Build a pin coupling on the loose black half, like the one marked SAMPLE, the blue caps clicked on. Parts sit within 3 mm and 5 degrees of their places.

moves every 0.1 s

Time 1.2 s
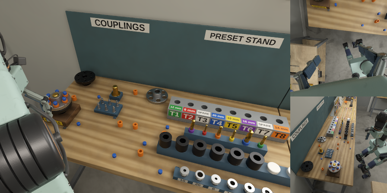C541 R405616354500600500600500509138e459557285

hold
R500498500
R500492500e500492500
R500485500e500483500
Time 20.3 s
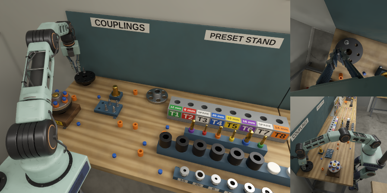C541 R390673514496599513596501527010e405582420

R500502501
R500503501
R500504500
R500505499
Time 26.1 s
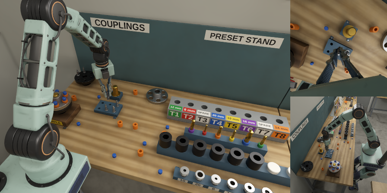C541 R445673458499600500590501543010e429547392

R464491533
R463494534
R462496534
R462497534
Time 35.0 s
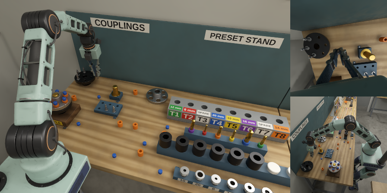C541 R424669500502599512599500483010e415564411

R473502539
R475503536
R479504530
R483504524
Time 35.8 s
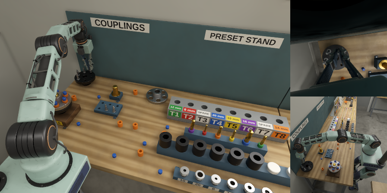C541 R410672520502599513599501483010e410589424

hold
hold
R500501500
R500502500
R500503500
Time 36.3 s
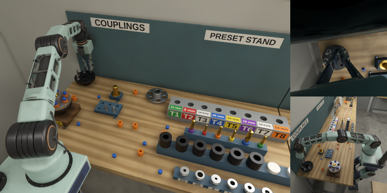C541 R410673520501599513599501483010e410589424

R500504500
R500505500
R500505500
R500505500
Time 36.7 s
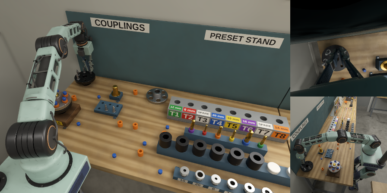C541 R409675520501599513599501483010e410590424

R500505500
R500505500
R500505500
R500505500
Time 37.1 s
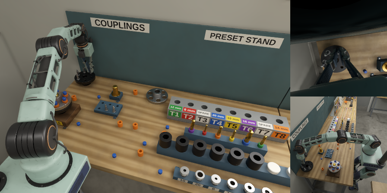C541 R409678520501599513599501483010e410591424

R500504500
R500503500
R500502500
hold
hold
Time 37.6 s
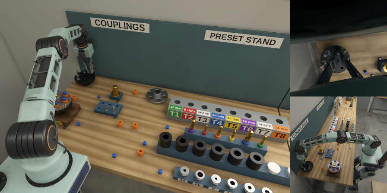C541 R409678520501599513599501483010e410591424

R500501500500500500513
hold
hold
hold
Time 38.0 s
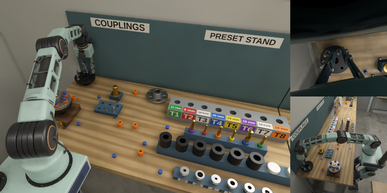C541 R409679520501599513599501483024e410591424

R500495500
R500488501
R501478500500499500500
R502468497499497500500
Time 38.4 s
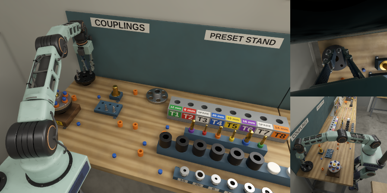C541 R410672520501599513599501485024e410589424

R506472487498494500500
R513487472498492500500
R518499461498491500504e504452476
R520504456498491500500e506457476
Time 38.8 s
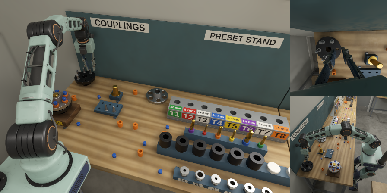C541 R416667507500599511600500497028e412573416

R520508454497491500500e509464477
R521510453497491500500
R521511453497490500500
R521511454497490500500
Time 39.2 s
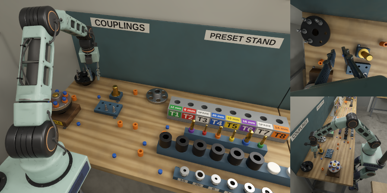C541 R425671487498600508599501512028e417558406

R521512454496490500500
R521513455496491500500
R521513455497491499500
R520514455497490499500
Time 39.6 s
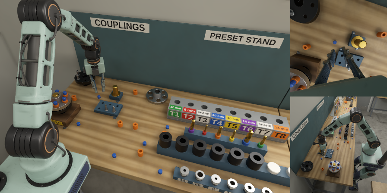C541 R434677467498600504597500526028e423551398

R519514457497490499500
R519515459497491499500
R517514464497491499500
R514513469498492500500
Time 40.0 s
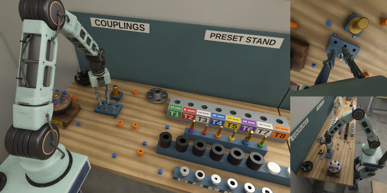C541 R442683450499600501592501540028e428547393

R510512478498495500500
R507510486
R503508492499499499500
hold
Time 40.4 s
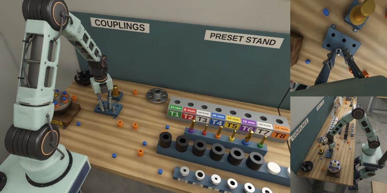C541 R445687444500600500590501543028e431547392

R500500500500500500500
R500500500
hold
R500500500
hold
R501500500500500500472
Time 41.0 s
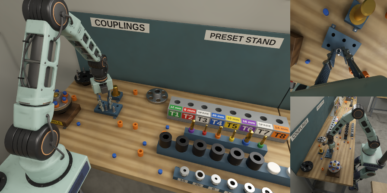C541 R445687444499600500590501543028e431547392

hold
hold
hold
hold
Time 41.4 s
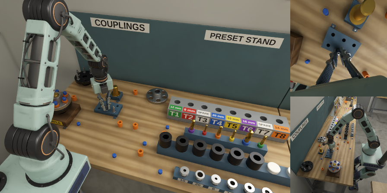C541 R445687444499600500590501543011e431547392

hold
R500498500
R500492500
R499482501
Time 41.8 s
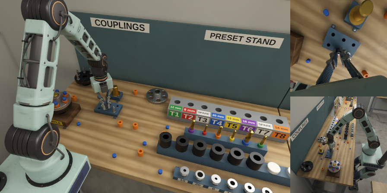C541 R445684444499600500590501543010e431546391

R498471502
R495465507
R487466519
R479472531
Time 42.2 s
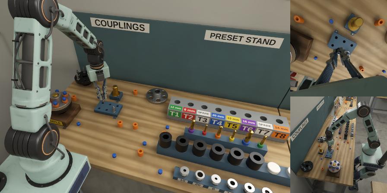C541 R441670450499600500590501543010e428542385

R474482537
R472489540
R471495540
R470497541
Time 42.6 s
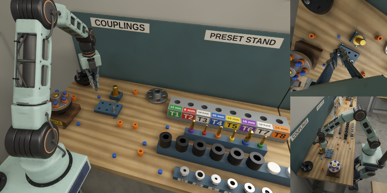C541 R428666467499600499590501543010e423546393

R471500541
R471502542
R472504541
R472506540
